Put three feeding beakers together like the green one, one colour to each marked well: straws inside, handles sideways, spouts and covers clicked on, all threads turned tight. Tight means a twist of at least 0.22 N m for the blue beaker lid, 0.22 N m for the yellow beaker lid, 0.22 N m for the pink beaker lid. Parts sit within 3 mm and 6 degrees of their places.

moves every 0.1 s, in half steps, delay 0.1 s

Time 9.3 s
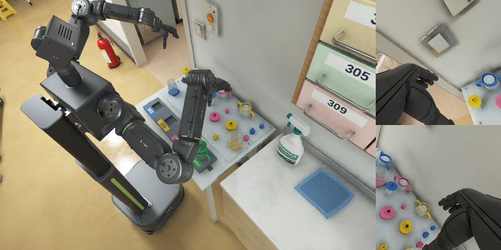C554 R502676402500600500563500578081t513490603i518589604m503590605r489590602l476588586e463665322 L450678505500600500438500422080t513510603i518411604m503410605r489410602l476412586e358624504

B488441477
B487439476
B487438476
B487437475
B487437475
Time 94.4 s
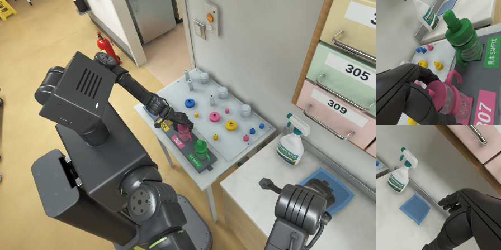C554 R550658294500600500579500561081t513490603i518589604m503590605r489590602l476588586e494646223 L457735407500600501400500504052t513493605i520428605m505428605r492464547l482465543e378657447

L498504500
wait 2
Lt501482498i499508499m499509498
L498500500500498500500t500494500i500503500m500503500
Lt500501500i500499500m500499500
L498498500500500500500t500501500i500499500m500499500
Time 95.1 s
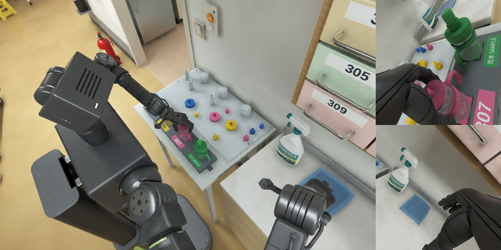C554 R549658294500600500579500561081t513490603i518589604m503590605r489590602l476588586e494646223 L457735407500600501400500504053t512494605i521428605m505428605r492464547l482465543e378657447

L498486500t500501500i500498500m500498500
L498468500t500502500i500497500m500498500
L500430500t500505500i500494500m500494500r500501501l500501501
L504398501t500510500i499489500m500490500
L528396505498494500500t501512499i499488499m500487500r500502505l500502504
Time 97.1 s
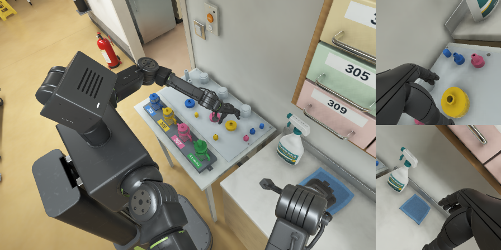C554 R550658294500600500579500561081t513490603i518589604m503590605r489590602l476588586e494646223 L515740420499600500404499472080t513510604i520411605m505411605r492466555l482467550e427664437

hold
L498502502
hold
hold
hold
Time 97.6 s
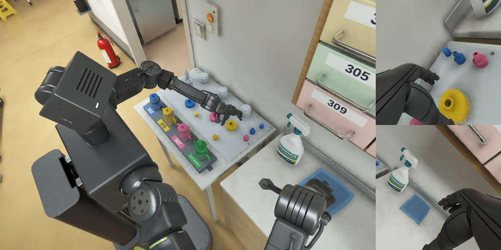C554 R550658294500600500579500561081t513490603i518589604m503590605r489590602l476588586e494646223 L517743421500600501404500471080t513510604i520411605m505411605r492466555l482467550e429666435

L496518499t500498501i500503501m500502500
L496536499t500496501i500505501m500505500
L496546499t500495501
L496542501i500504500m500505500
L496528499i500504500m500505500
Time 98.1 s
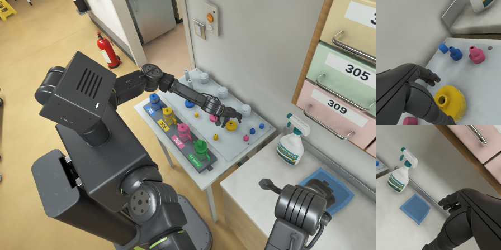C554 R550658294500600500579500561081t513490603i518589604m503590605r489590602l476588586e494646223 L516748420500600501404500471077t513506604i520417606m505416605r492466555l482467550e429669433

L496516499i500504500m500505500
Li500504500m500505500
Li500504500m500505500
Lt500499500i500504500m500505500
Lt500498500i500504500m500505500
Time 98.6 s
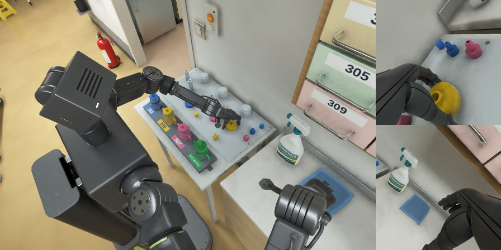C554 R550658294500600500579500561081t513490603i518589604m503590605r489590602l476588586e494646223 L516751420500600501404500471068t513504605i520423606m505424605r492466555l482467550e430671432

Li500504500m500505500
Lt499498500i500504500m500505500
Lt500497500i500504500m500505500
Li500504500m500505500
L498498502498498500500t500497500i500504500m500505500
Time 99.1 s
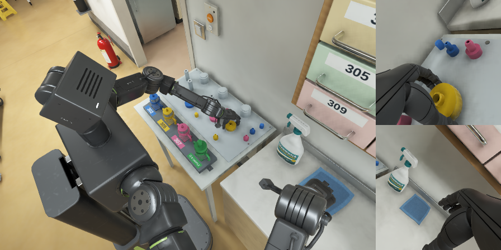C554 R550658294500600500579500561081t513490603i518589604m503590605r489590602l476588586e494646223 L516751420500600501404500471057t513500605i520429606m505431605r492466555l482467550e430671432

Li500504500m500505500
Lt500502500i500505500m500500499
L498494500500500500500i500505500m500499500
L498486500i500501500m500501500
L490470500t500490501i500502500m500505500r500500499l500500499
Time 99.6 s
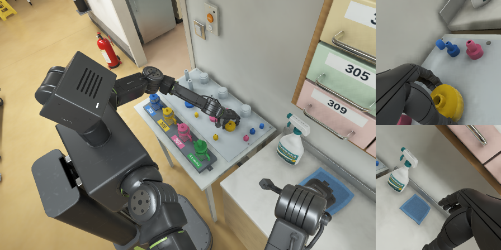C554 R550658294500600500579500561081t513490603i518589604m503590605r489590602l476588586e494646223 L516751420500600500405500470056t513503605i520435606m505433605r492466555l482467550e430671432

L473446504t501481501i499505499m500509498r500500497l500500498e474462532
L443426511t501476499i499509498m500510497l501500498
L406412518i499510498m500510497l501500498
L374406523i499511498m500511497r500500498l501500498
L354404526r500500498
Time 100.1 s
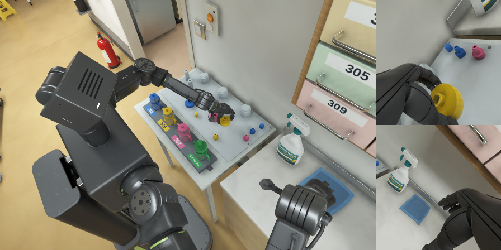C554 R550658294500600500579500561081t513490603i518589604m503590605r489590602l476588586e494646223 L507739422500600500405500470051t513498605i520434605m505435605r492466553l483467548e422665439

L347404527r499500498l500500498
L345406526e344432534
L346418525r500500498l500500498
L346440525
L346462525
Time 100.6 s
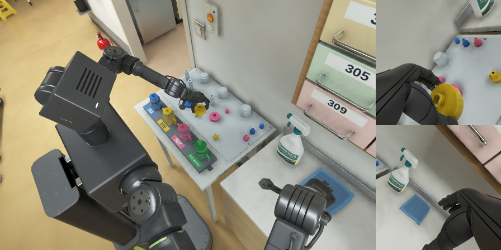C554 R549658294500600501579500561081t513490603i518589604m503590605r489590602l476588586e494646223 L477720428501600501405501470051t513498605i520434605m505435605r492466550l482467545e392652449

L345482526t500479499r500499498l500499499
L347492527
L350498525
L366500522
L396500517
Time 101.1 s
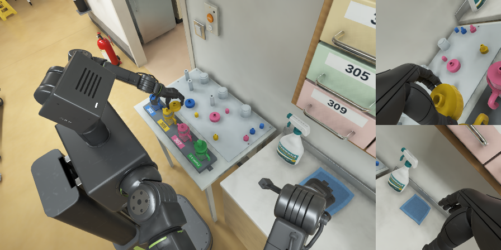C554 R549658294500600500579500561081t513490603i518589604m503590605r489590602l476588586e494646223 L447717433501600500405501470051t513498605i520434605m505435605r492465548l482466544e358646442

L431500511
L464500506
Lr499499499l500499499
hold
hold
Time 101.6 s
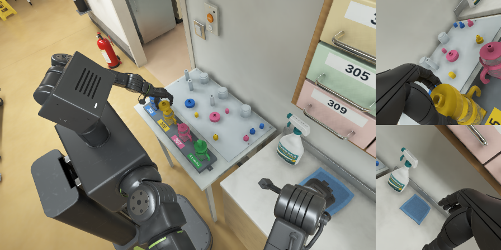C554 R549658294500600500579500561081t513490603i518589604m503590605r489590602l476588586e494646223 L436717435500600500405500470051t513498605i520435605m505435605r492465547l482466543e345643434

hold
L502532500
L506560503
L506566503
L504550503
